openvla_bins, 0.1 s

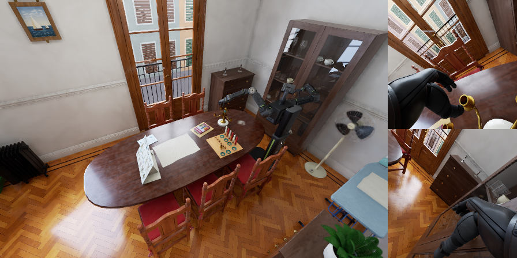R 1505 -503 2389, -3 75 66, -52 -57 63, 81, tips 13 -10 103, 18 89 104, 3 90 105, -11 90 102, -24 88 86. L 385 -335 2262, -6 72 69, 70 52 -48, 38, tips 13 -14 104, 20 -65 106, 5 -65 106, -8 -34 56, -18 -33 50. Base. Camera 1497, 3 -75 -66

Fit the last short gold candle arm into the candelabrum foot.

128 128 128 128 128 128 255 128 128 128 128 128 128 128 128 128 128 128 128 128 128 128 128 124 122 128 127 127 127 128 128 128 128 128 128 128 128 128 128 128 128 128 128 128 128 128 128
